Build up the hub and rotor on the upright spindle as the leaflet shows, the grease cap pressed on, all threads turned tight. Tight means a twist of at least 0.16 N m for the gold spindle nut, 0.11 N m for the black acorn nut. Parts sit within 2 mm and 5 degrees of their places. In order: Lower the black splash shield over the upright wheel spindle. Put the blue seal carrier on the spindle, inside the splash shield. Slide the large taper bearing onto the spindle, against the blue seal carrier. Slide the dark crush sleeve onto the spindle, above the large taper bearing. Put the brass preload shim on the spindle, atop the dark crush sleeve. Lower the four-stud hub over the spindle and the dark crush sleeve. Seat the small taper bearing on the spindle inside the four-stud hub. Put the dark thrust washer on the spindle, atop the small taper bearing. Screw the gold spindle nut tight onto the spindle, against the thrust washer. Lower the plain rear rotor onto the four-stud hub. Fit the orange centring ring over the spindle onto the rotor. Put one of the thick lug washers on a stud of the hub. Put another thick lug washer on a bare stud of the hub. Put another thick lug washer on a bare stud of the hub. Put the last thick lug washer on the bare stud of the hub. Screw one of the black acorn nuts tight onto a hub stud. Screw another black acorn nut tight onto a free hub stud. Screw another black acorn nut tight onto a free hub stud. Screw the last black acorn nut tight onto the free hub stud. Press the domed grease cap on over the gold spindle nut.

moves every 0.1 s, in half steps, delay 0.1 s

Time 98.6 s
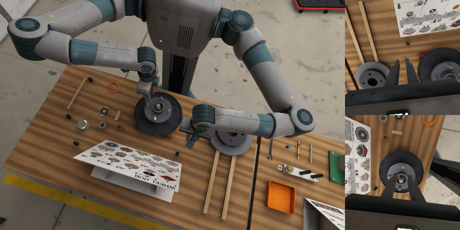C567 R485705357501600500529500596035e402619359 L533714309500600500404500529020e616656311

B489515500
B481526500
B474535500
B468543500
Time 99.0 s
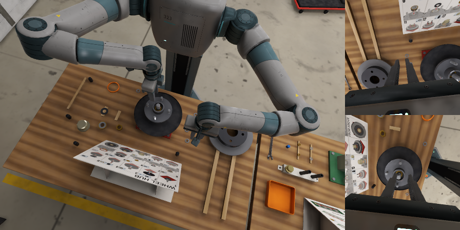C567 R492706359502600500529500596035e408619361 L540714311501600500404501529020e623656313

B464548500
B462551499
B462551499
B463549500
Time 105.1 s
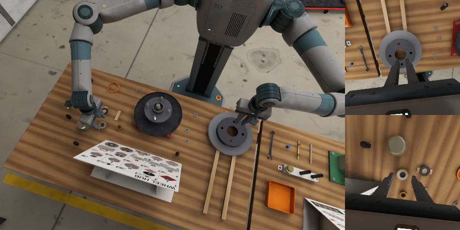C567 R418750340500600500529500596060e422653420 L591714330500600500404500529020e675656332

R505536503
R505534503
R503528503
R503522503
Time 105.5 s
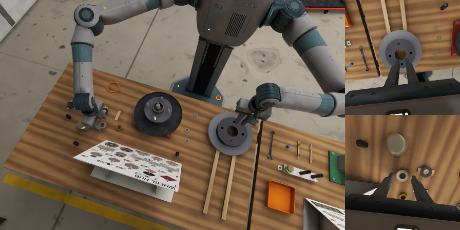C567 R419755340500600500529500596060e422656420 L591714330500600500404500529020e675656332

R502514501
hold
hold
hold
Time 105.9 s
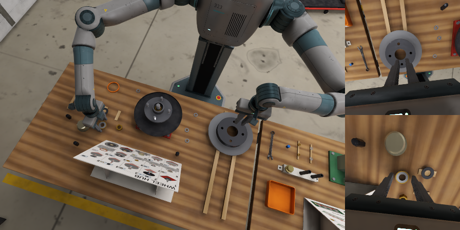C567 R419758340500600500529500596060e423657419 L591714330500600500404500529020e675656332

hold
R501498504498500501460
R501498504498500501460
R501498504501500502460
R501498502501500502490
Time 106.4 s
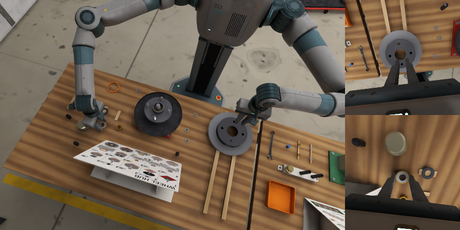C567 R419758340500600500529500596045e423657420 L591714330500600500404500529020e675656332

R505484503500500500490
R511458503500500500490
R526428505
R549404510
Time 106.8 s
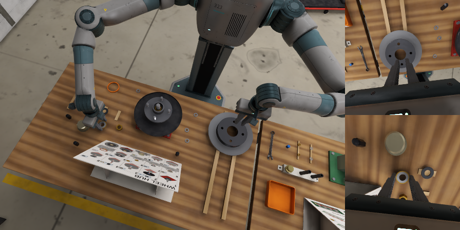C567 R419755340500600500528500596045e422655421 L591714330500600500404500529020e675656332

R572396516
R591396518e493446512 Le498500499
R603402521e496450507
R611410523e501454498
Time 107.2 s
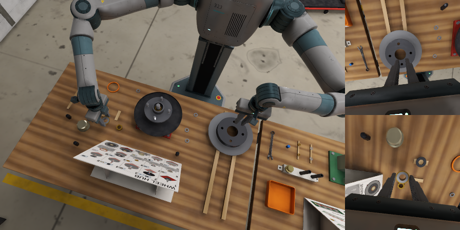C567 R430740342499600499528501596045e420647424 L591714330500600500404500529020e675656332

R618418525e504462493 L502498501
R625424525e508464485
R627428524e511466480
R628430524e515466473
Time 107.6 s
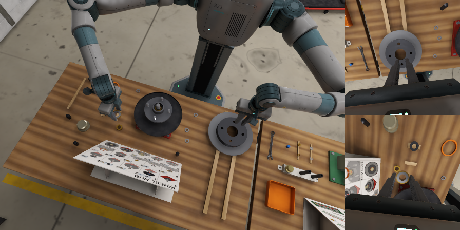C567 R448728345499600500529501596045e420640424 L591713330500600500404500529020e676655332

R627430524e519462467
R629432526
R630436528
R632440527
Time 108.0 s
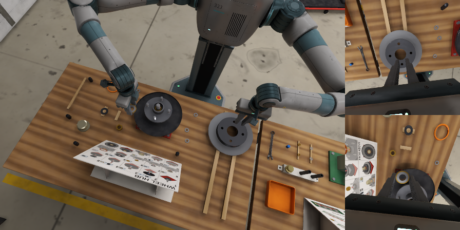C567 R465719348499600500529500596045e422636420 L591714330500600500404500529020e676656332

R627450526
R618464525
R600488520e534482448
R574512517
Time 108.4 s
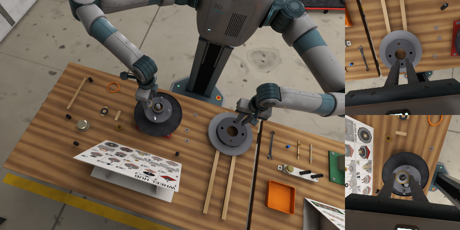C567 R487710352499600500529500596045e428630411 L591714330500600500404500529020e676656332

R545522511
R523518508
R510510505499500498500
hold
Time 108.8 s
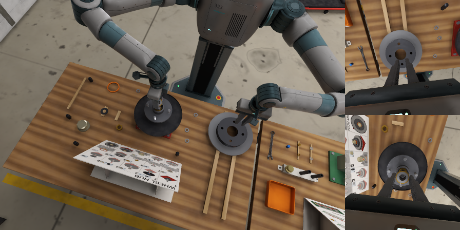C567 R494713353500600500528500596045e430630407 L591714330500600500404500529020e676656332

hold
hold
hold
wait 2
R499498502
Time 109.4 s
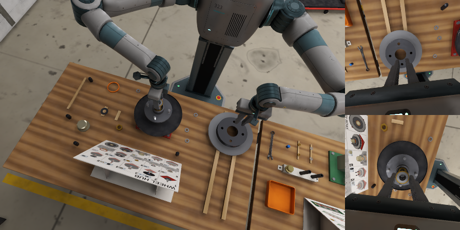C567 R495713354500600500529500596045e430631407 L591714330500600500404500529020e676656332

hold
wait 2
R501506502
R502516501
R502524501
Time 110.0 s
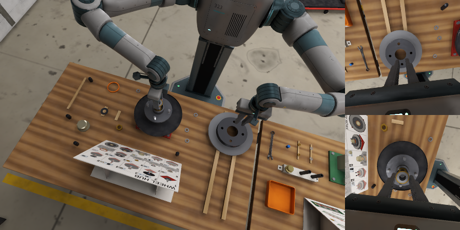C567 R495714354500600500529500596045e430631408 L591714330500600500404500529020e676656332

R501528502
R501528502
R501528502
R501524502
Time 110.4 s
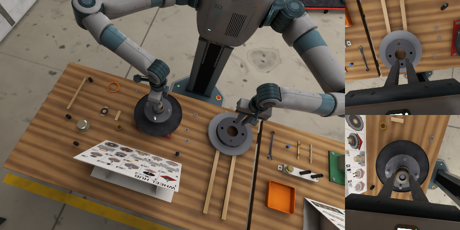C567 R495719354500600500529500596045e430634407 L591714330500600500404500529020e676656332

R501518502
R501514502
R501512502
R501512502
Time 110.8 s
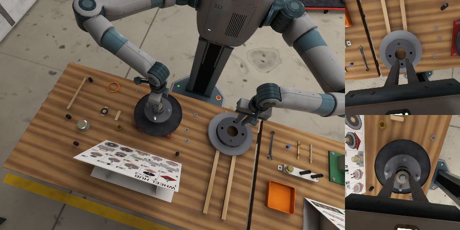C567 R495722353500600500529500596045e430636406 L591714330500600500404500529020e676656332

R501512502
hold
hold
R501500504
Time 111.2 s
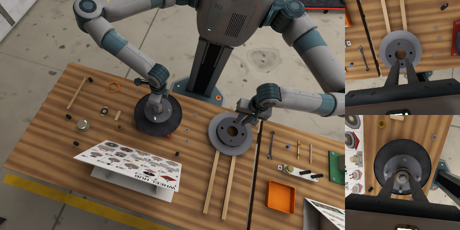C567 R495724353500600500529500596045e430637406 L591714330500600500404500529020e676656332

hold
hold
hold
R501498502500500500510
hold
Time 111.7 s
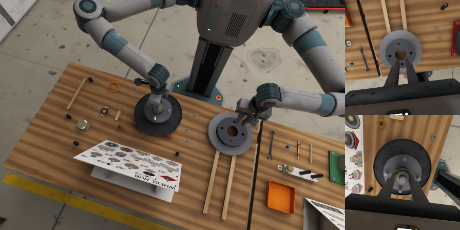C567 R495724354500600500529500596045e430637406 L591714330500600500404500529020e676656332

hold
hold
R501496502
R501484502
R501470502
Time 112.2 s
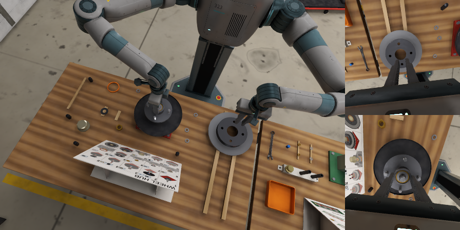C567 R495724354500600500529500596055e430637406 L591714330500600500404500529020e676656332

R501452502
R501444502
R501454502
hold
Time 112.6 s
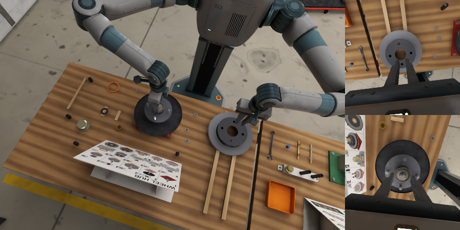C567 R495718353500600500529500596055e430635407 L591714330500600500404500529020e676656332

hold
hold
hold
R473490506500514500503e491492517
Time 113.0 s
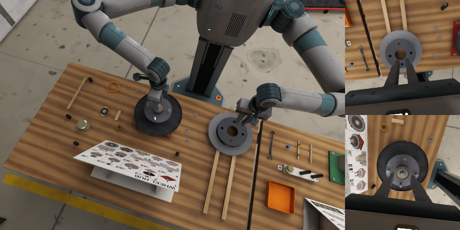C567 R495715353500600500529500596055e430633407 L591714330500600500404500529020e676656332

R442484509500526500500e477488541
R407494511500536500500
R385510514500540500500
R373530516500542500500
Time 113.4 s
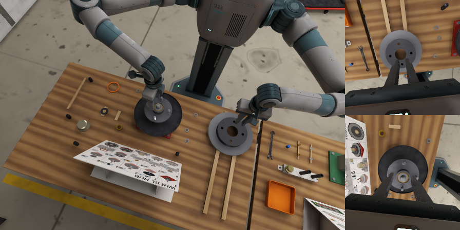C567 R486714354500600500541500591058e425632416 L592714330500600500404500529020e676656332

R369542517500544500500
R369548515500544500500
R369552517501542502500e470532566
R369554517501542502500e474528564
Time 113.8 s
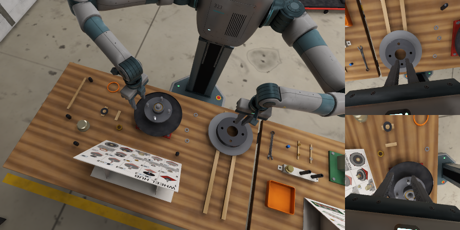C567 R468719356501600500559499581058e420637425 L591714330500600500404500529020e676656332

R371554516501542502500e479528554
R371556516501544502500e483528547
R373556516499544502500e486528542
R373560516499542502500e488528537
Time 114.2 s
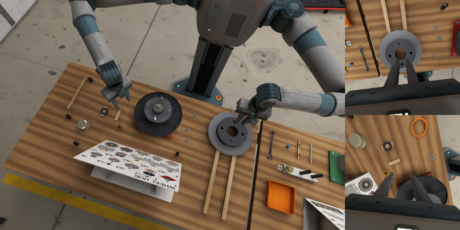C567 R445729359501600501577499563058e416642437 L591713330500600500404500529020e676655332

R379564514499542502500e492530528
R389564513501542502500e495530516
R407564511500542500500e498526507
R430558509498542501500
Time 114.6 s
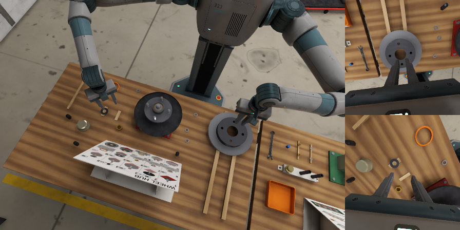C567 R426740361501600501590499544058e414647441 L591714330500600500404500529020e676656332

R452552506499540502500
R475536506499530502500
R489520503
hold
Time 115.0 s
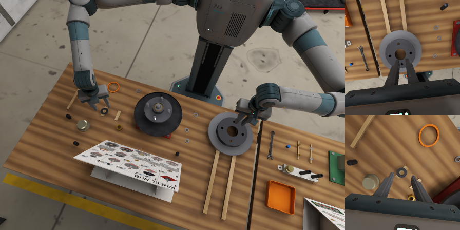C567 R419747362501600500596499526058e414649441 L591713330500600500404500529020e676656332

hold
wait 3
R504496501
hold
hold
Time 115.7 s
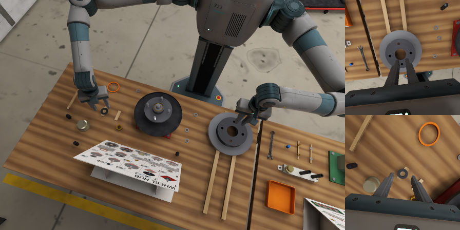C567 R418748362500600500597500523058e414649441 L591714330500600500404500529020e676656332

hold
R502496501
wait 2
R502518501
R504538501
R504550501
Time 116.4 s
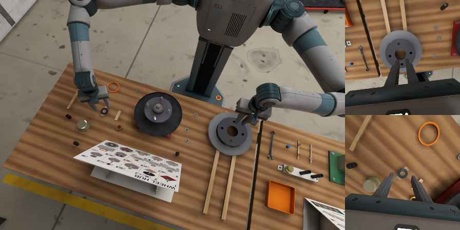C567 R418749361500600500597500523058e415650440 L591713330500600500404500529020e676656332

R504548499
R502538499
R502530501
R502518501
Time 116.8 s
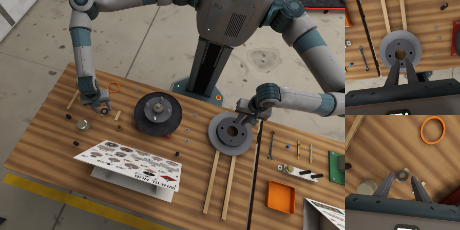C567 R419756361500600500597499523058e415653439 L591714330500600500404500529020e676656332

hold
hold
hold
hold
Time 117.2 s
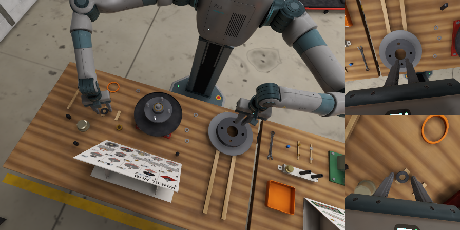C567 R419759361500600500597500523058e415654438 L591714330500600500404500529020e676656332

R502498501500500500460
R501498502500500500460
R501498502500500500460
R501498502501500502490
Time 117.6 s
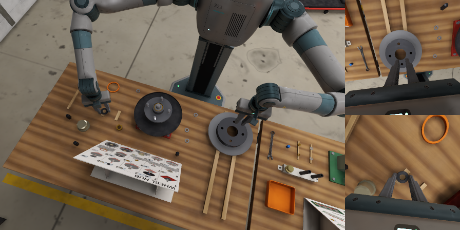C567 R419759361500600500597499523041e415654438 L591714330500600500404500529020e676656332

R502492501501500502490
R507470502500500500490
R513442500
R527410498
R543388497e494454508
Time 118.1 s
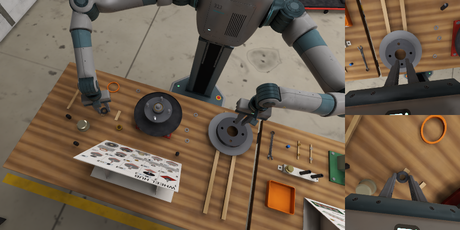C567 R419756361500600500597500523041e415653439 L591714330500600500404500529020e676656332

R566382497e500450500
R586386495
R603398494
R615410492
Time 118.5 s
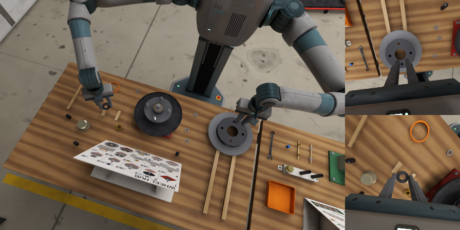C567 R427739360500600500597500523041e414645441 L591714330500600500404500529020e676656332

R622420490
R629430490
R633436489e521468439
R635440490e527462431
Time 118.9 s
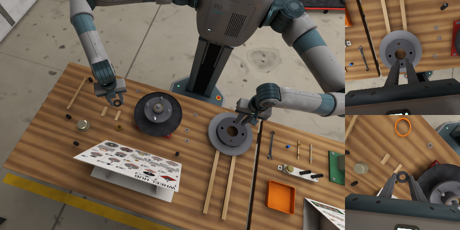C567 R445726358500600500597500523041e416640437 L591714330500600500404500529020e676656332

R637442490
R638446492
R639450489
R639458491
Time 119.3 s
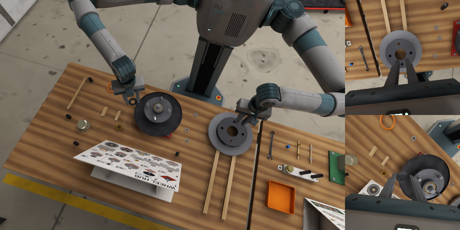C567 R466717356500600500597500523041e420635426 L591714330500600500404500529020e675656332

R631472491
R617488492e548484418
R590510494
R564524497
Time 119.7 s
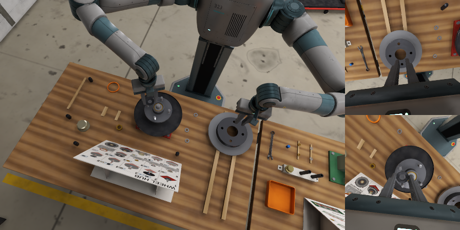C567 R487712354500600500597500523041e427631413 L591714330500600500404500529020e675656332

R535526500
hold
R505506503
hold
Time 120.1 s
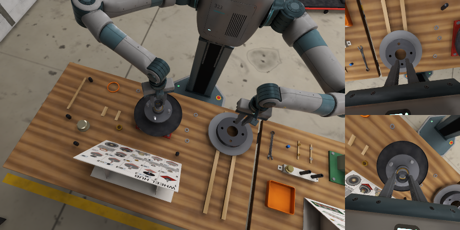C567 R495716353500600500597500523041e430632407 L591714330500600500404500529020e676656332

hold
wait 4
R499500502
hold
hold
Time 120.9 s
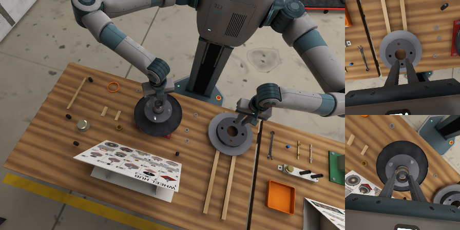C567 R495716354500600500597500523041e430632407 L591714330500600500404500529020e676656332

hold
R501504502
R501510502
R501512502
R501510502
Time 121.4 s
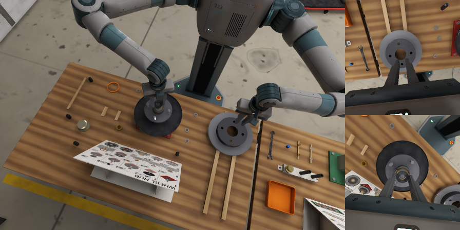C567 R495717353500600500597500523041e430633407 L591714330500600500404500529020e676656332

R501508502
R501506504
R501506504
R501508504
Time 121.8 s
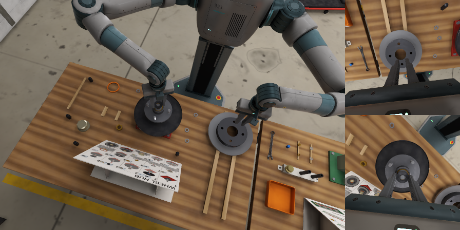C567 R495719354500600500597500523041e430634407 L591714330500600500404500529020e676656332

R501514502
R501522502
R499524502
R499522502
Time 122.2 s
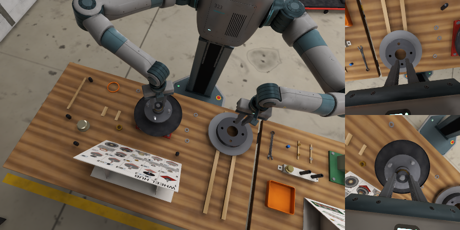C567 R495722354500600500597500523041e430636406 L591714330500600500404500529020e676656332

R501516502
hold
hold
hold
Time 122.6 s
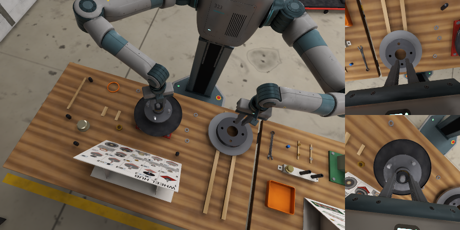C567 R495724354500600500597500523041e430637406 L591714330500600500404500529020e676656332

hold
R501498502500500500510
hold
hold
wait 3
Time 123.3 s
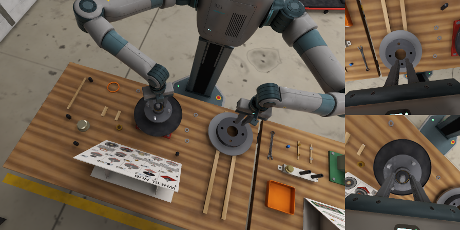C567 R495724354500600500597500523051e430637406 L591714330500600500404500529020e676656332

R501490502
R501478502
R501460502
R501446504e500466506
R501448504
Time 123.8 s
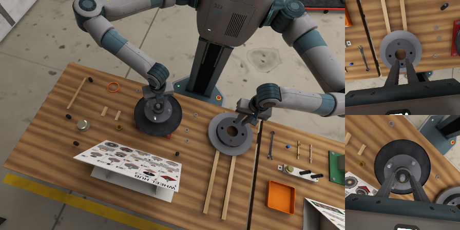C567 R495722353500600500597500523051e430636406 L591714330500600500404500529020e676656332

R501464504
hold
hold
hold
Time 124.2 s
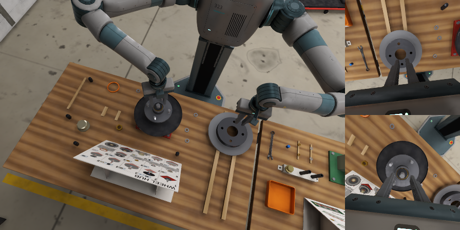C567 R495715354500600500597500523051e430631407 L591714330500600500404500529020e676656332

hold
R473478494498472501495
R443460484498444501500
R404458473500420500500
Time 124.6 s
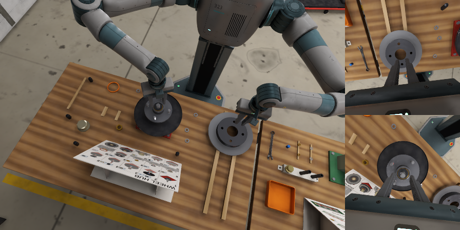C567 R492713352500600500594500534046e429631409 L591714330500600500404500529020e676656332

R379472466500410500500
R363490460500406500500
R356504458500406500500e476518539
R356522460498406501500
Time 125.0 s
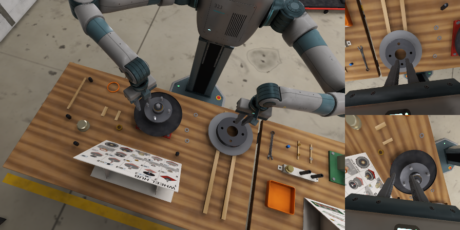C567 R472710346501600500567499574046e424633417 L591714330500600500404500529020e676656332

R361538461498404501500
R372564466499404502500
R388588469499404502500
R411612475499404502500
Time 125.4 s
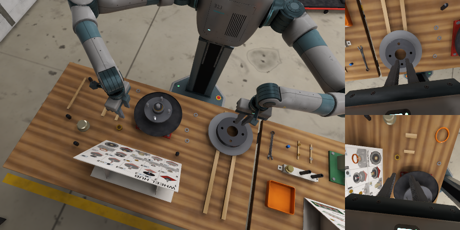C567 R451718340501600500522499597046e422638420 L591713330500600500404500529020e676656332

R433628481499404502500e505560484
R455632489498404501500
R473626494498404501500
R487608498498404501500
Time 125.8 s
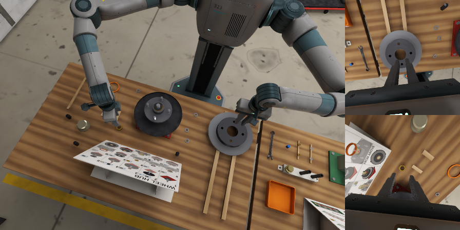C567 R442738338501600501472500596046e423648418 L591714330500600500404500529020e676656332

R496586499498410501500
R501554502498434501500
R501528502
hold
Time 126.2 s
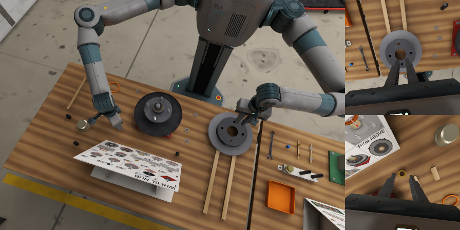C567 R441750338501600500437500577046e424654417 L591714330500600500404500529020e676656332

R502502501498494501500
hold
hold
R503518503501500502500
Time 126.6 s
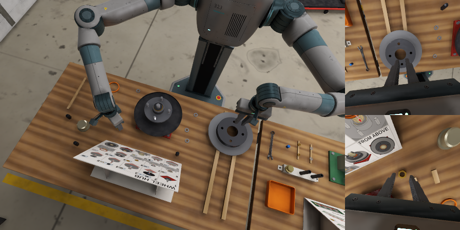C567 R441750337501600500435501576046e424654417 L591714330500600500404500529020e676656332

R503536503
R503548503
R502546501
R502538501
